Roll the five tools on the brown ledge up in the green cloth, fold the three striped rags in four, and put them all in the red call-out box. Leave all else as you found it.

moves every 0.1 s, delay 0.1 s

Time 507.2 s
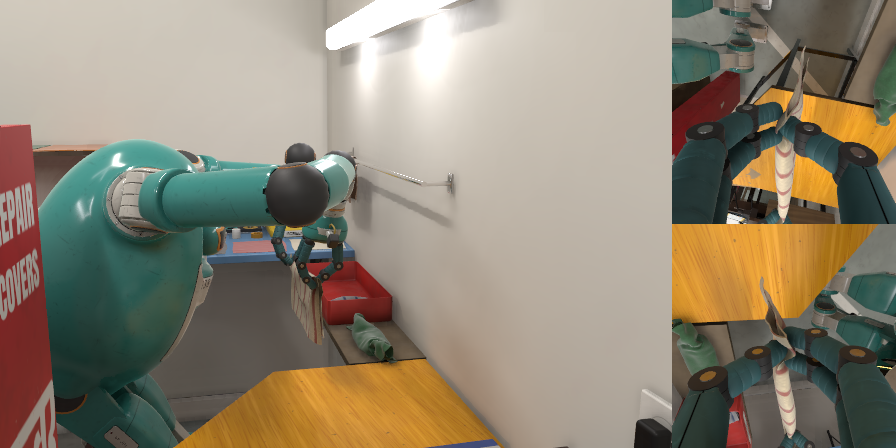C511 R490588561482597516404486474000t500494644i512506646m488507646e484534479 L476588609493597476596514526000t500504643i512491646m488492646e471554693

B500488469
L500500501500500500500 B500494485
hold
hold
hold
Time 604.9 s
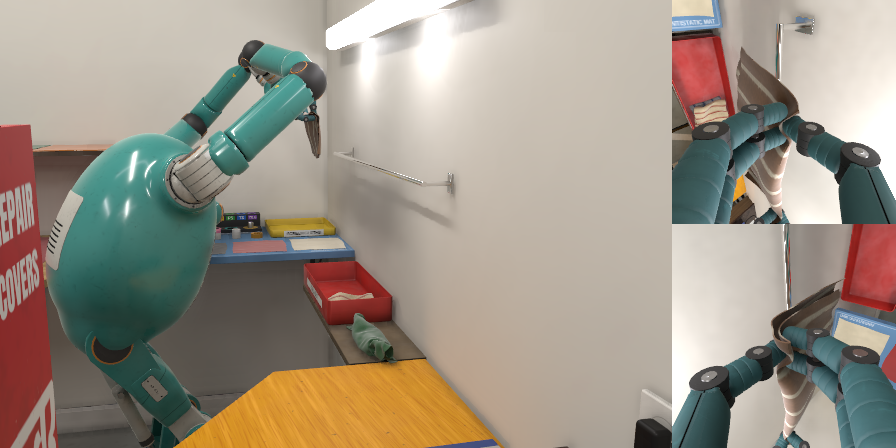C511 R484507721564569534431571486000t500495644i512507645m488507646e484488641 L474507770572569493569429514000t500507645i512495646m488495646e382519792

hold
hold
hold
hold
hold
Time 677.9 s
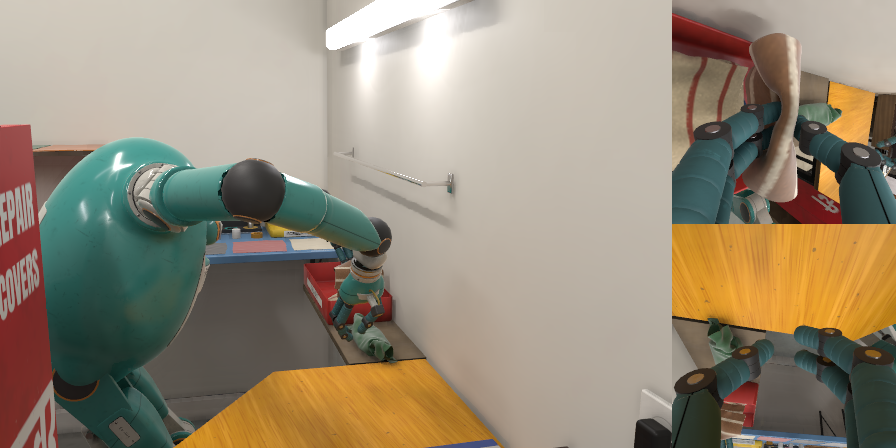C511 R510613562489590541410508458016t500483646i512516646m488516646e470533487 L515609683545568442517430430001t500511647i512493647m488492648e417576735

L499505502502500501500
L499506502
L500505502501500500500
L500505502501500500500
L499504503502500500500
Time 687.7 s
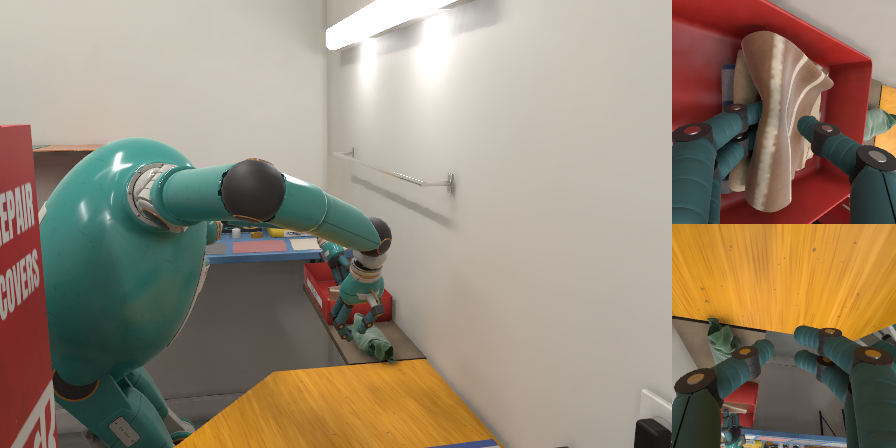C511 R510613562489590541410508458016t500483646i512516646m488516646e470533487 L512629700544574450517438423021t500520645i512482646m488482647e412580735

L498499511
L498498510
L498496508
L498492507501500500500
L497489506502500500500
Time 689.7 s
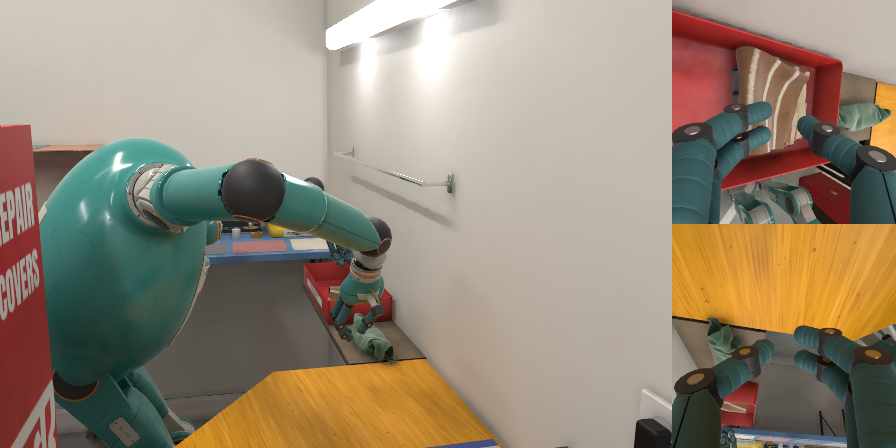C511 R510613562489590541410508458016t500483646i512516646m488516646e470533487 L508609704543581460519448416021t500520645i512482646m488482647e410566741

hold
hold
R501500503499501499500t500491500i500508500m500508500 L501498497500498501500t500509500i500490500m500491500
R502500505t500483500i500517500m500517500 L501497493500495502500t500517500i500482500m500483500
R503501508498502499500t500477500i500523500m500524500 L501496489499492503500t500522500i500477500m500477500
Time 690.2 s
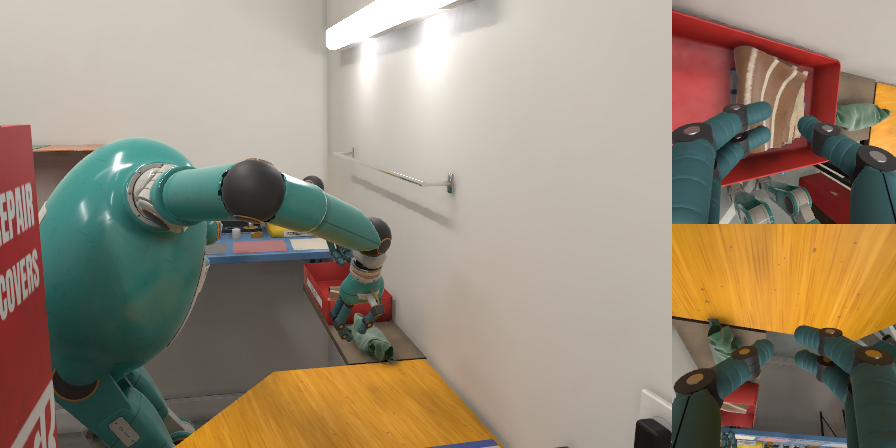C511 R510613562490591541409508459019t500481646i512518646m488517646e470533487 L508608703543581461520449416024t500522645i512480646m488480647e410565741

R504501511497503498500t500481500i500520500m500520500 L501496486499489503500t500516500
R504501514497503497500 L502495483499487504500
R504501515496503496500 L502495481499486505500i500496500
R505501514496504496500i500502500 L502496480499486505500
R505501514496504497500 L503496480499486504500
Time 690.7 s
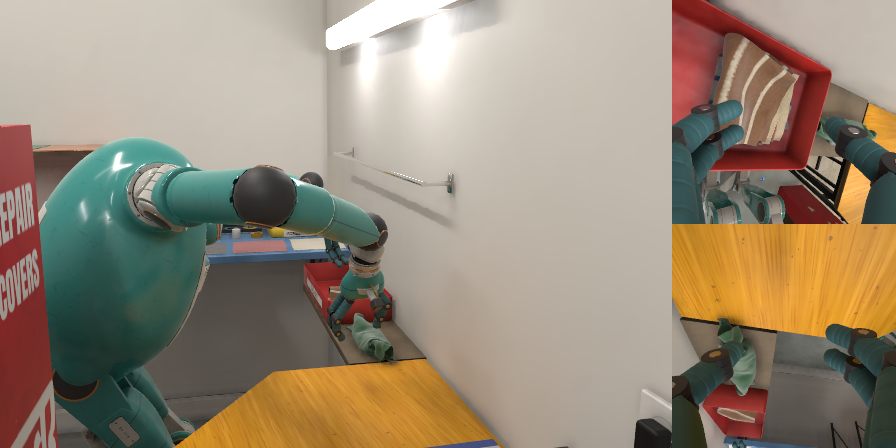C511 R512614568495593536408510462068t500457646i512542646m488542647e475536489 L509606695545584469540450424068t500543645i512458646m488458647e413564740

R505501515496503497500 L503497479499486505500
R505502515496503497500 L503498479499486505500
R505502515496504497500 L503499479499486505500
R505501515496504497500 L503500478499486505500
R505501515496503497500 L504500478499485505500
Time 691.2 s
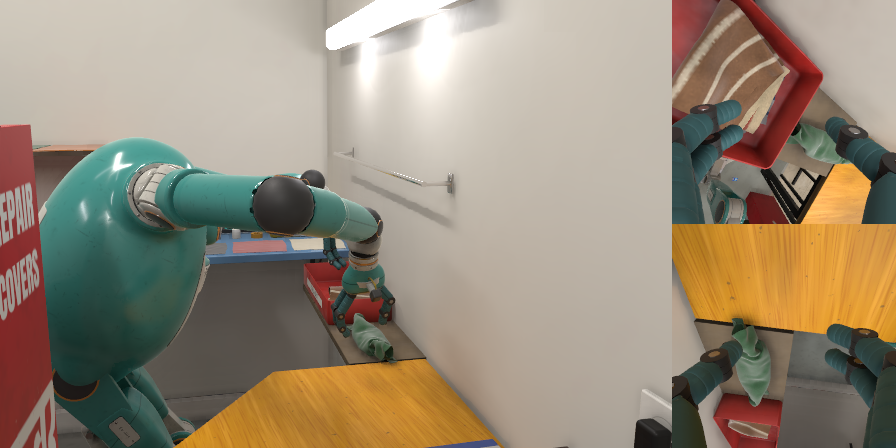C511 R515615576503596529406513468069t500456646i512543646m488543647e481540495 L510604684545587479563453439069t500544645i512457646m488457647e422566736

R505501514496503496500 L504501478499485505500
R505501514496504496500 L503503477499486504500
R505501515497504497500 L503504477499486504500
R505502515497504497500 L504504477499486505500
R505502515496503497500 L504505476499485505500
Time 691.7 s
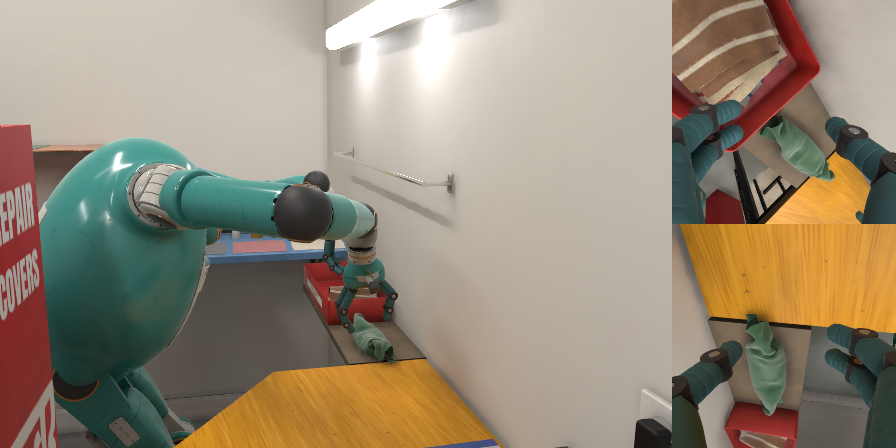C511 R519615584511597522405517474069t500456646i512543647m488543647e488544502 L512605672542590489581457460069t500544645i512457646m488457647e434569728

R504502515496503497500 L504505476499485505500
R504501515496504497500 L504506476499486505500
R505501514496504496500 L504507477499486504500
R506501514496503496500 L504508477499486504500
R505501515496503497500 L505509477499486505500
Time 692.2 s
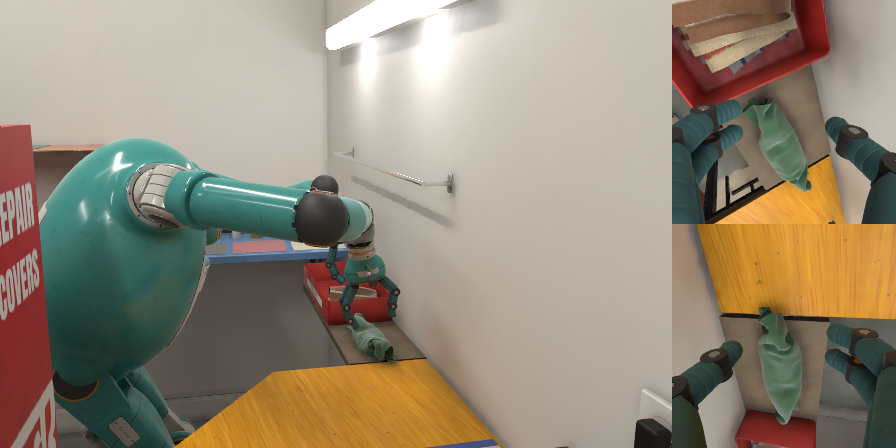C511 R521616592518597514404521479069t500456646i512543646m488543647e495548512 L514609659535593497592465485069t500544645i512457646m488457647e446572715

R505502515496504497500 L505511478499486505500
R505502513496504497500 L505512479500487504500
R504501512497503497500 L504512482500488503500
R503500509498502498500 L503510486499491503500
R502500507498501498500 L503507490499494502500
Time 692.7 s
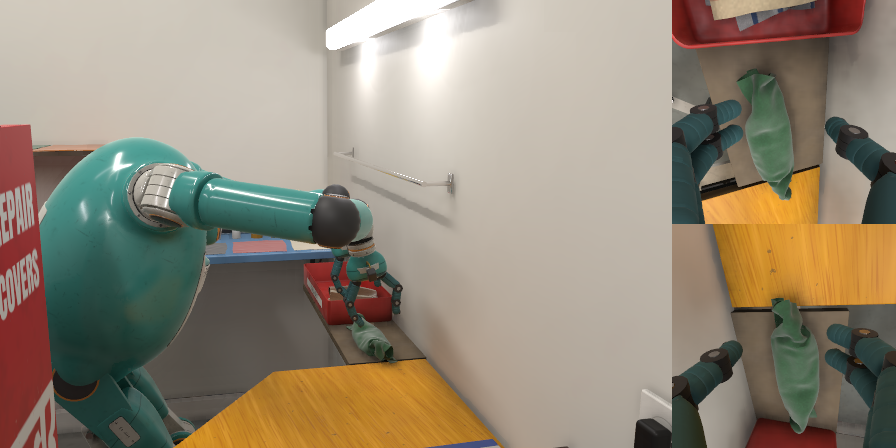C511 R524617599524597506405525484069t500456646i512543647m488543647e500551523 L517615648528596504596472510069t500544645i512457646m488457647e454575702

L502504495500497501500
R500501501
hold
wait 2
Rt500504500i500496500m500496500 Lt500497500i500504500m500504500
R501502500500500501500t500503499i500497500m500497500e501497501 L500502500t500495500m500503500
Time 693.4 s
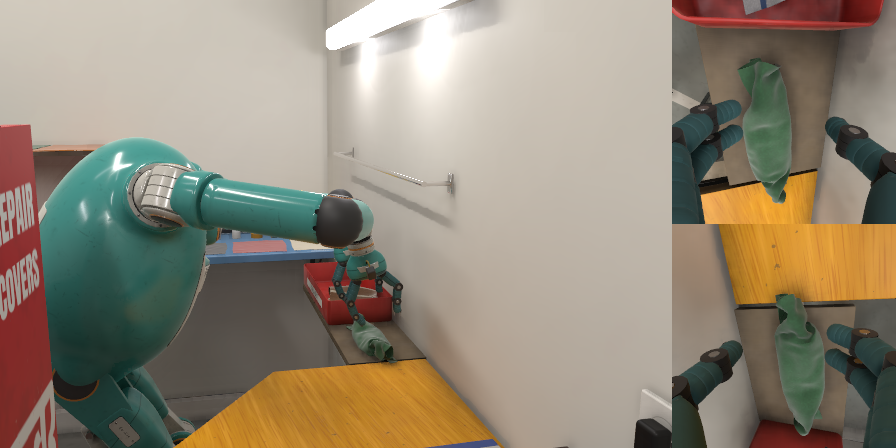C511 R525617601526597504405526484069t500456646i512543647m488543647e501551526 L518617645525597505595474515069t500544645i512457646m488457647e456576698

R501505500500500502500i500497500m500497500 L500504501499499501500t500497500i500503500m500503500
R501505500500500502500t500504500i500496500m500497500 L499506501499499502500t500494500i500505500m500505500
R501505500t500501500i500499500m500499500 L500505501500500502500t500501500i500501500m500501500
R502506500500500502500 L500505501500500502500t500501500
R502506500t500499500 L500505501
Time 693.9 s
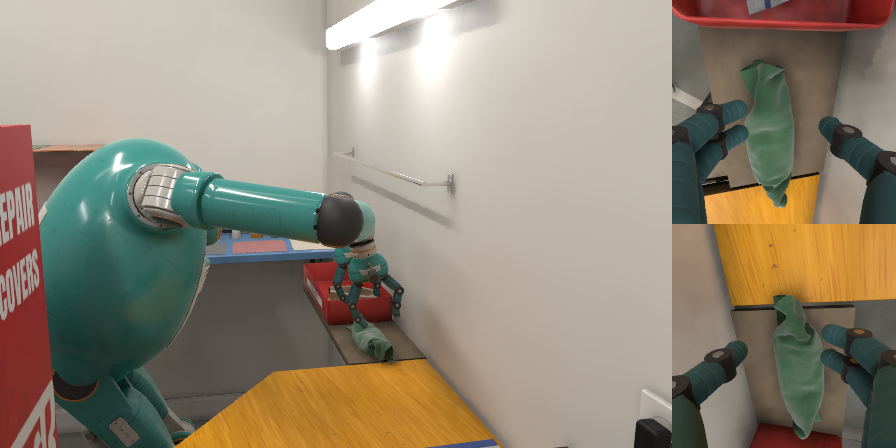C511 R525619601523597504404524484060t500461645i512538647m488539647e501552526 L517619645523597504596477516059t500538645i512463647m488462647e456577698

R501505500499500502500 L500506501499500501500i500499500
R501506499 L500506501500500502500
R501506500500499501500 L500505501500500502500
R501506500500499502500 L500505500
R501505500 L499506501499499502500
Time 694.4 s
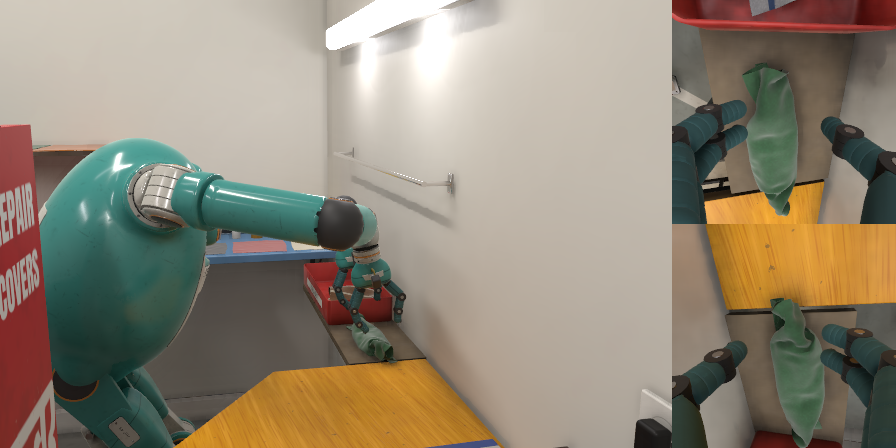C511 R526622601520598504404521483061t500460645i512539647m488539647e501553527 L517622646520598504597480516061t500540645i512462646m488461647e456577697

R501505500500500502500 L499506501
R501506500500500502500 L500505500500500502500
R501506500 L500506500500500502500
R501505500499500501500 L500506501
R501505500499500502500 L500506501499500501500
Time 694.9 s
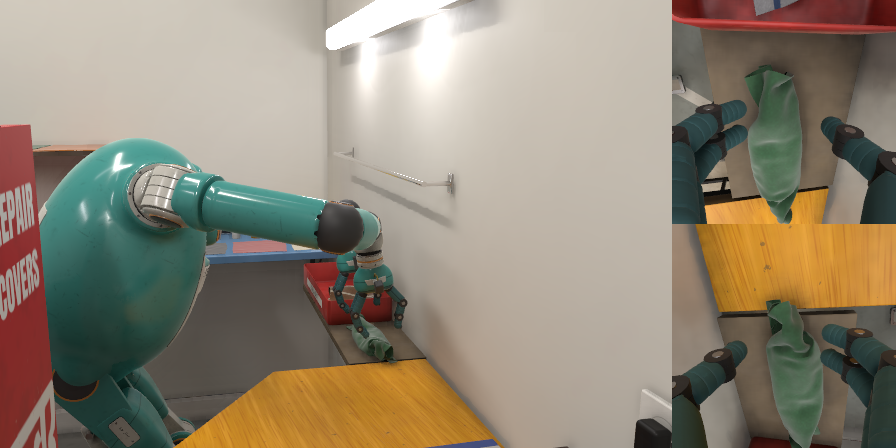C511 R527625601517598503403517483061t500460645i512539647m488539647e501555528 L517625646517599503597483517061t500540645i512462646m488461647e455578697

R501505500500500502500 L500505501499500502500
R500506500500500502500 L500505500
R500506500 L500505500500500501500
R500506500500499501500 L500506500500499502500
R500506500500499502500 L500506500
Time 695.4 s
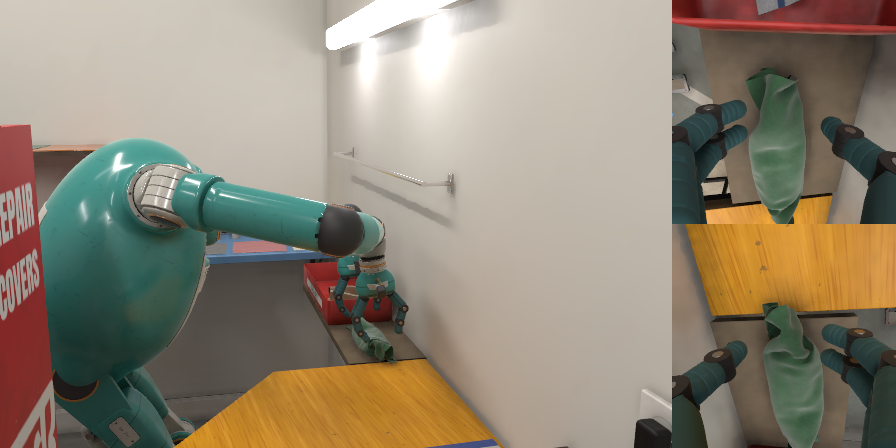C511 R527628601514599502403514483061t500460645i512539647m488539647e501556529 L517628646515599502597485518061t500540645i512462646m488461647e455579696

R500506500 L500505500500500501500
R501505500500500501500 L500506500500500501500
R501505500500500501500 L500506500500500501500
R500506500499500501500 L500506500500500501500
R500506500499500501500 L500505500499500501500
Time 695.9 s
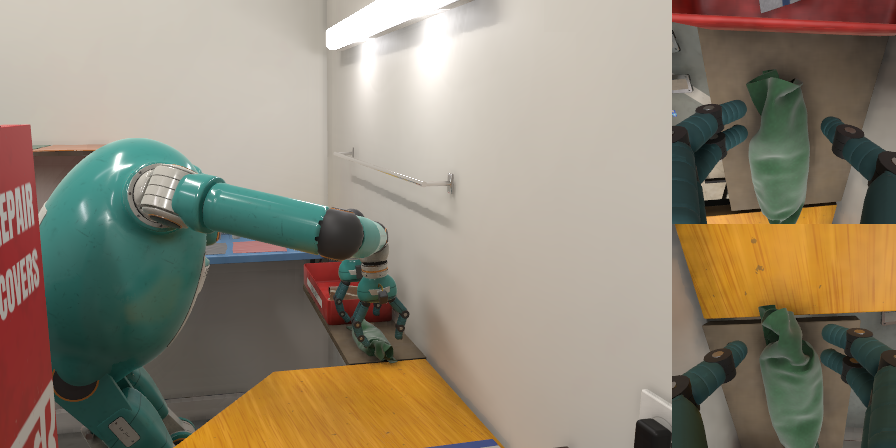C511 R527631601511599503402511482061t500460645i512539647m488539647e501558529 L517631647512599502598488518061t500540645i512462646m488461647e455580695

R500505500500500501500 L500505500499499501500
R500505500500499501500 L500506500500499501500
R500506500500499501500 L500506500
R500506500500500501500 L500506500500500501500
R500506500500500501500 L500505500
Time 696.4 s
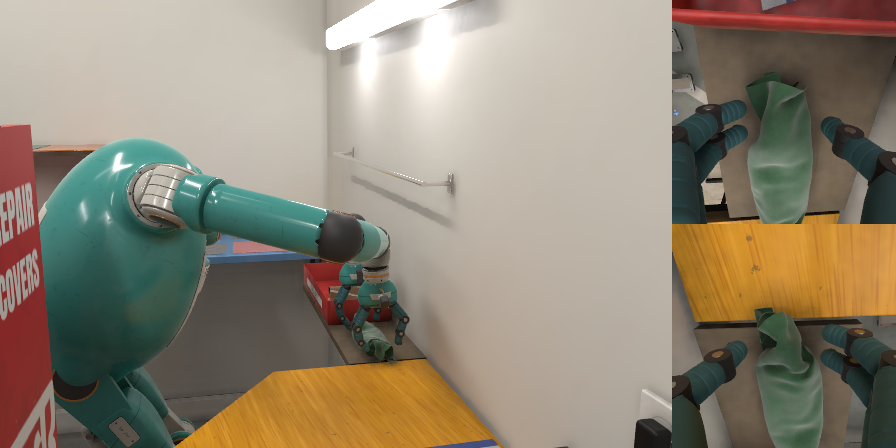C511 R527635601509600502402509481061t500460645i512539647m488539647e501560530 L517634647510600502598490519061t500540645i512462646m488461647e455581694

R500506500 L500505500500500501500
R500506500500500501500 L501506500
R500505500 L501506500500499501500
R500505500500499501500 L500506500499499501500
R500504500 L500504500499500501500
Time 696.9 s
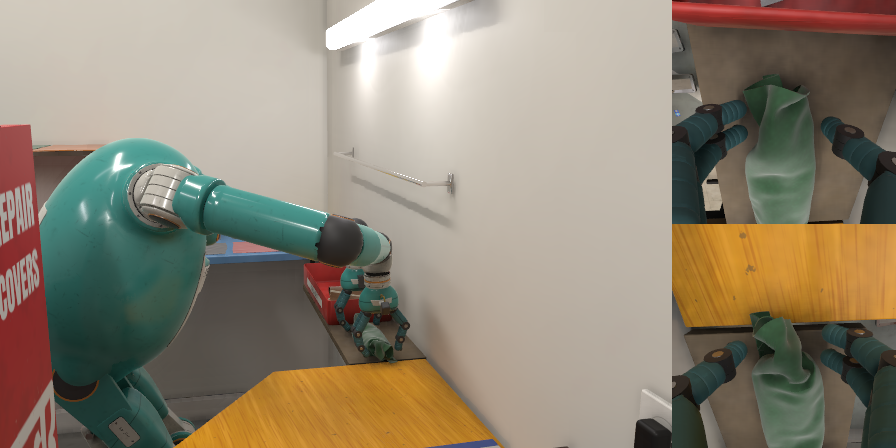C511 R527638601507600502402508481061t500460645i512539647m488539647e501561531 L517638647508600502598492520061t500540645i512462646m488461647e455582693

hold
hold
hold
R500501500 L500501500
R501502499499500501500 L500502500500500501500
R501503499499500502500 L500503500500500502500
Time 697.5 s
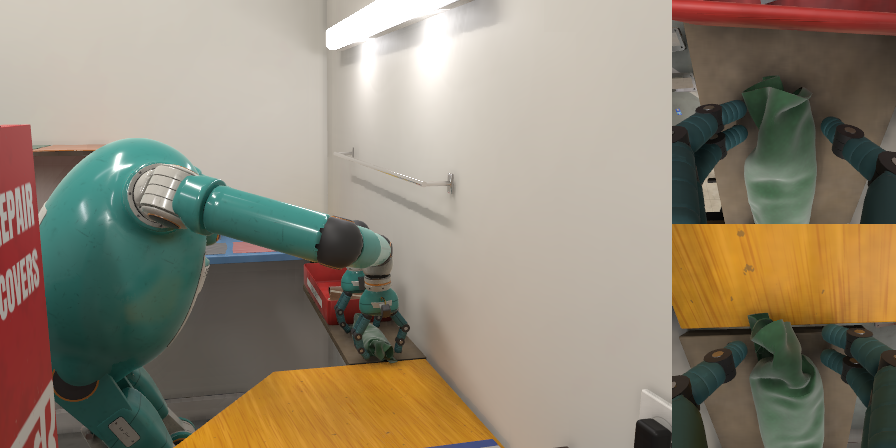C511 R527639601507600502402507480061t500460645i512539647m488539647e501562531 L517639647507600501598493520061t500540645i512462646m488461647e455582693

R501503499 L501502499
R500503498500501501500 L501503499500500501500
R500503498499501502500 L501503500500500502500
hold
hold
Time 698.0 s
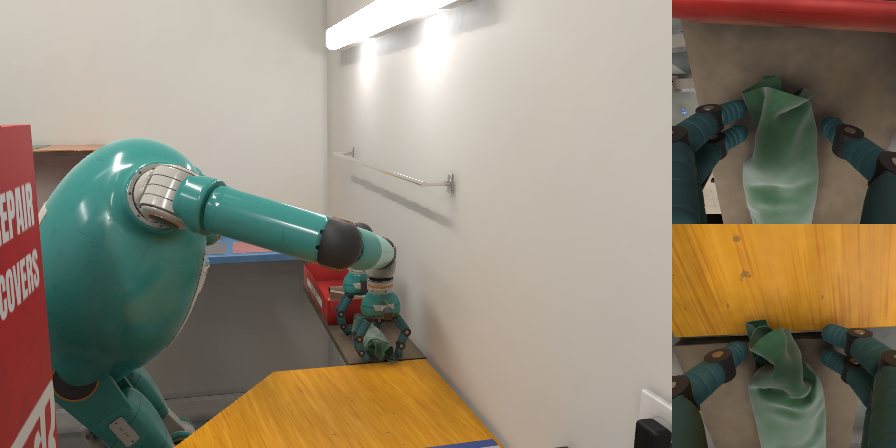C511 R527641600503600500402503481061t500460645i512539647m488539647e501563532 L518640646503600501598496520061t500540645i512462646m488461647e456582691

R500500500t500501500i500499500m500499500 Lt500499500i500501500m500501500
Rt500505500i500495500m500495500 Lt500495500i500505500m500505500
hold
Rt500505500i500495500m500495500 Lt500495500i500505500m500505500
Rt500505500i500495500m500495500 Lt500495500i500505500m500505500
Rt500505500i500495500m500495500 Lt500495500i500505500m500505500
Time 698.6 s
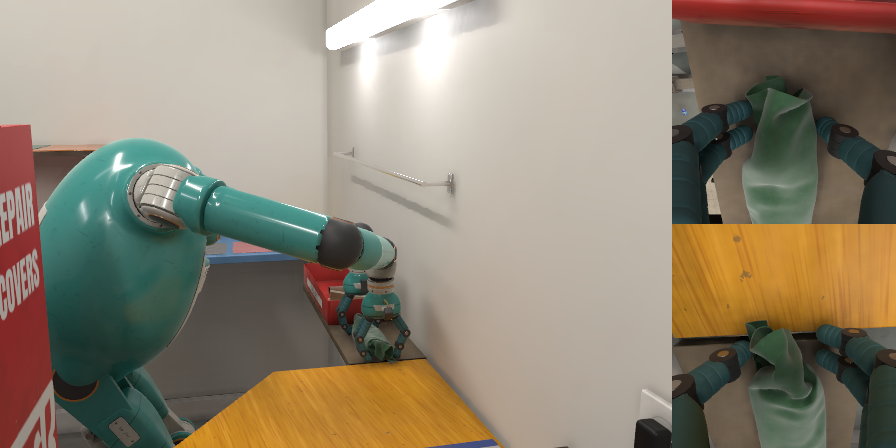C511 R527641600503600500402503481051t500466645i512534647m488534647e501563533 L518640646503600501598496520051t500535646i512467647m488466647e456582691

Rt500505500i500495500m500495500 Lt500495500i500505500m500505500
Rt500505500i500495500m500495500 Lt500495500i500505500m500505500
Rt500505500i500495500m500495500 Lt500495500i500505500m500505500
Rt500505500i500495500m500495500 Lt500495500i500505500m500505500
Rt500505500i500495500m500495500 Lt500495500i500505500m500505500
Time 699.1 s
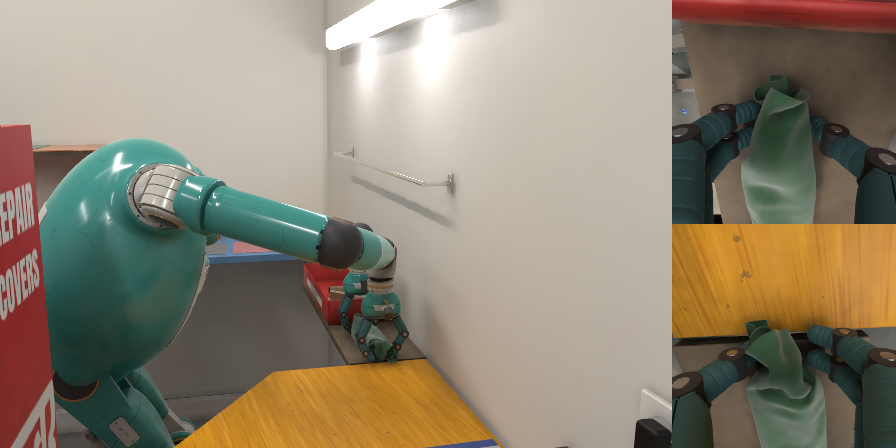C511 R527641600503600500402503481036t500473645i512526647m488526647e501563533 L518640646503600501598496520036t500527646i512474647m488474647e456582691

Rt500505500i500495500m500495500 Lt500495500i500505500m500505500
Rt500505500i500495500m500495500 Lt500495500i500505500m500505500
Rt500505500i500495500m500495500 Lt500495500i500505500m500505500
Rt500505500i500495500m500495500 Lt500495500i500505500m500505500
Rt500505500i500495500m500495500 Lt500495500i500505500m500505500
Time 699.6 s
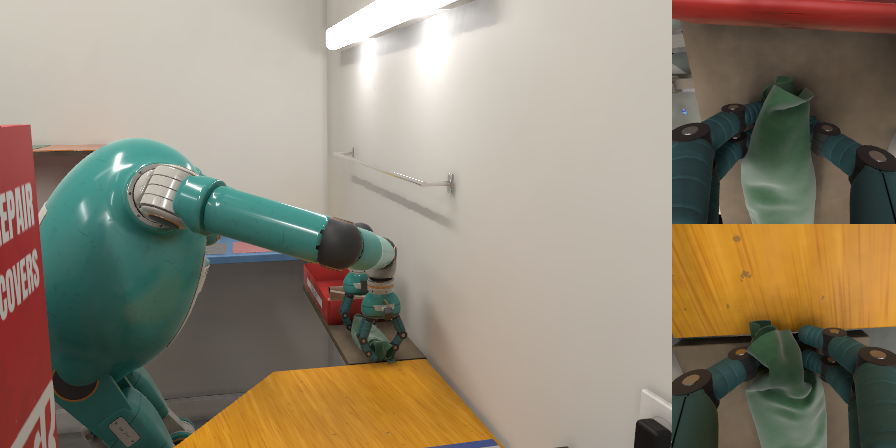C511 R527641600503600500402503481021t500481645i512519647m488519647e501563533 L518640646503600501598496520022t500520646i512481647m488481647e456582691

Rt500505500i500495500m500495500 Lt500495500i500505500m500505500
Rt500505500i500495500m500495500 Lt500495500i500505500m500505500
Rt500505500i500495500m500495500 Lt500494500i500505500m500506500
Rt500505500i500495500m500494500 Lt500494500i500506500m500506500
Rt500505500i500495500m500494500 Lt500494500i500506500m500506500
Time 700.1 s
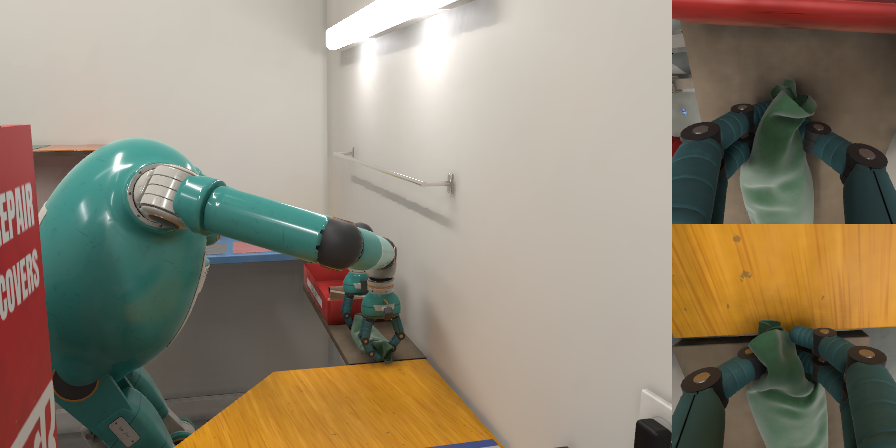C511 R527641600503600500402503481007t500488646i512512647m488512647e501563533 L518640646503600501598496520009t500513646i512487647m488487647e456582691

Rt500505500i500495500m500494500 Lt500493499i500506499m500507499
Rt500505500i500495500m500494500 Lt500493499i500507499m500508499
Rt500506499i500494499m500493499 Lt500498499m500504499
Rt500502499i500493499m500492499 Li500507499m500504498
Ri500493499 Li500507499
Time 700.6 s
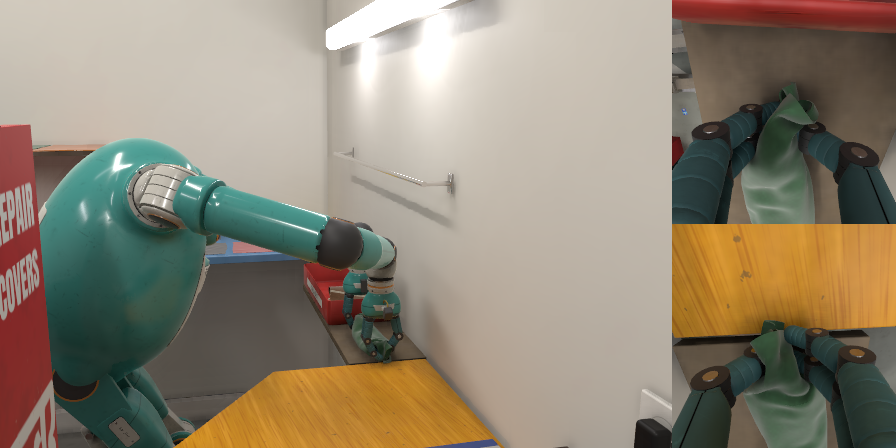C511 R527641600503600500402503481000t500491647i512508648m488507648e501563532 L518640646503600501598496520003t500511647i512493648m488489648e456582691

Rt500505498i500497499m500495498 Lt500495498i500503499m500505498
Rt500516493i500491495m500490494 Lt500486494i500508496m500511496
Rt500524488i500484491m500483491 Lt500478489i500515492m500517492
Rt500528484i500480489m500479488 Lt500474485i500519489m500521489
Rm500479489 Lm500520490
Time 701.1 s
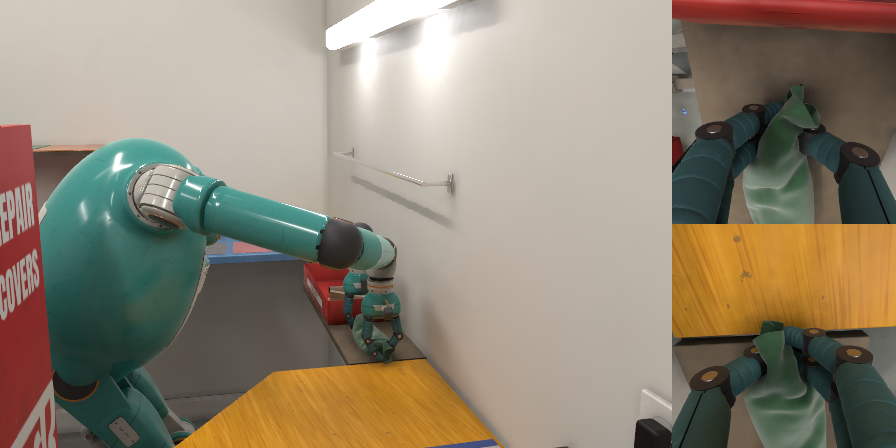C511 R527641600503600500402503481000t500491647i512505647m488505648e501563532 L518640646503600501598496520000t500509646i512495647m488492647e456582691

Li500518490
Rt500526485
hold
Lt500477487
hold
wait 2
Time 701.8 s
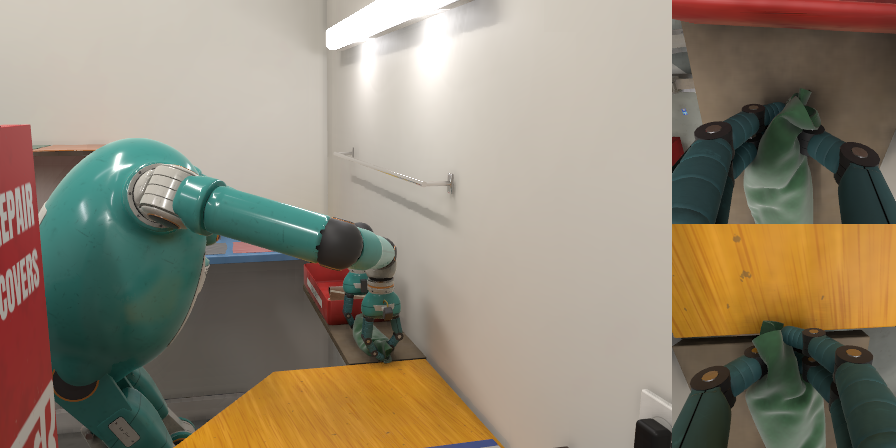C511 R527641600503600500402503481000t500492646i512505647m488505648e501563532 L518640646503600501598496520000t500508645i512495647m488493646e456582691

hold
hold
hold
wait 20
R500499500 L500500500
R500498500501499499500 L500499500501500499500
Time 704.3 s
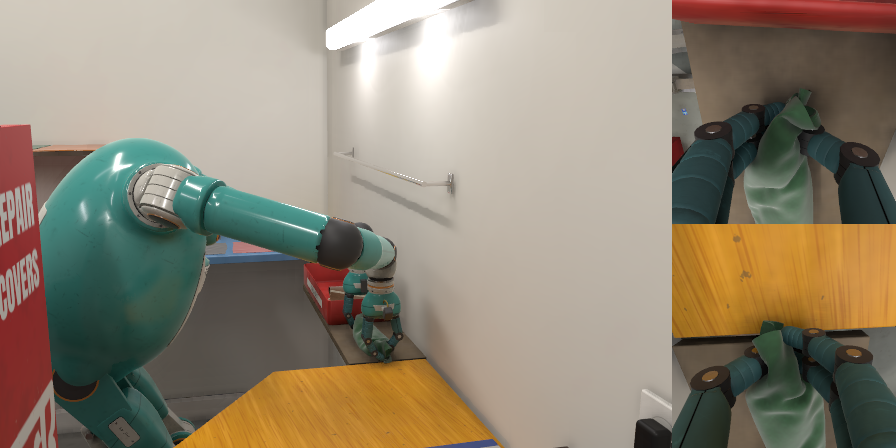C511 R527641600503600500402503481000t500492646i512505647m488505648e501563532 L518640646503600501598496520000t500508645i512495647m488493646e456582691

R500496500 L501497500
R500495500500499499500 L501495500500499499500t500482491i500514493m500515494
R500494500500499498500 L500494500500499498500t500488495i500509496m500509497
R500494500501500498500 L500494500
R500493500501500498500 L500494500501500498500m500509496
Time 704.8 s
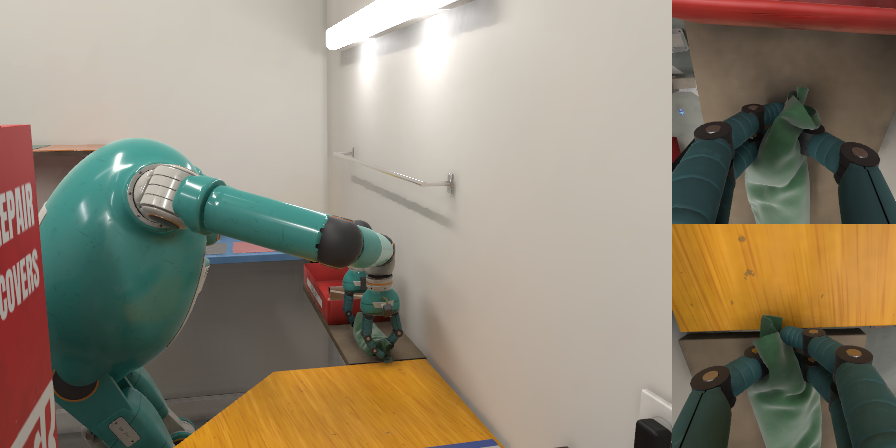C511 R527638600505600501402505479000t500492646i512505647m488505647e501562531 L518638646506600501598494520000t500508646i512494647m488493647e456582692

R500493500501500498500 L500494499t500487494
R500494500500500498500 L499495499500500498500i500510495m500510495
R500494500500500498500 L500494500500500497500t500486493i500511495
R500494500501500497500 L500494501m500511495
R500494499 L500495500500500498500
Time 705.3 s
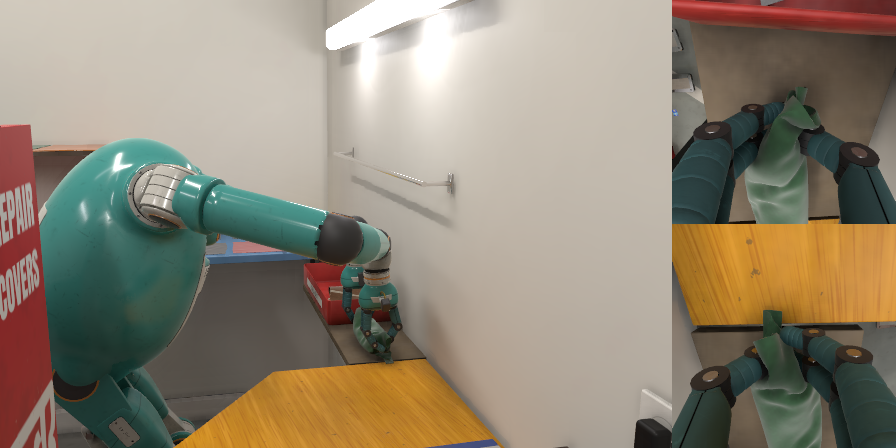C511 R527635600509600502403509479000t500492646i512505647m488505647e501560530 L518635646510600502597490520000t500508646i512494647m488493647e455581693

R499495499500500498500 L500495499501500498500t500485493i500512495
R499495500500500498500 L499495500501500498500m500512495
R500495500501500498500 L500494500500500497500t500484492i500513494
R500495500501500498500 L500495500m500512494
R500496500500500498500 L500496500501500498500t500483492m500513494
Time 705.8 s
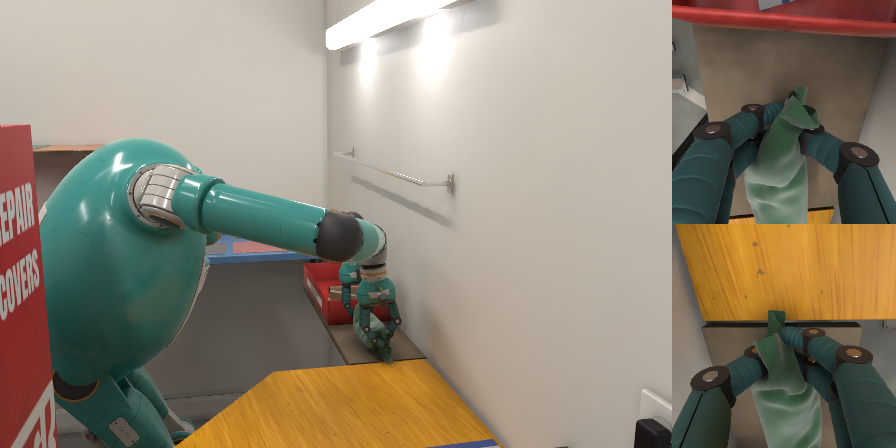C511 R527632600513599503403513480000t500492646i512505647m488505647e500558528 L518633646513599503597486520000t500508646i512494647m488493647e455581695

R500497500500500498500 L500496500501500498500t500483491i500514493
R500497500500500498500 L499497500
L500498500500500499500t500482491m500514494
R500499500 L500499500i500515493
Lt500481490m500514493
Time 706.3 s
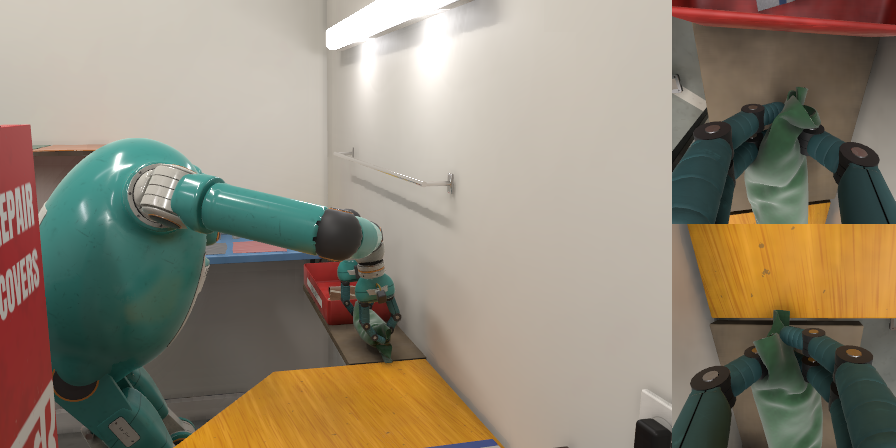C511 R527630600517598503404517480000t500492646i512505647m488505647e500558527 L518630646517598504596483520000t500508646i512494647m488493647e455580696

hold
Lm500515493
Lt500480489i500516492
hold
Lt500479489
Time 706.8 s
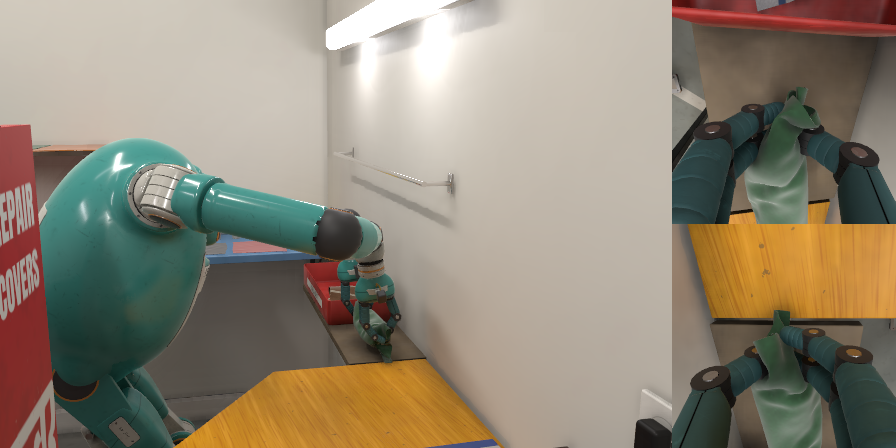C511 R527630600517599503404517480000t500492646i512505647m488505647e500558527 L518630646517598504596483520000t500508646i512494647m488494647e455580696

Lm500516492
Lt500479488i500517491
Lt500478488
Li500518491m500517492
Lt500478487m500517491
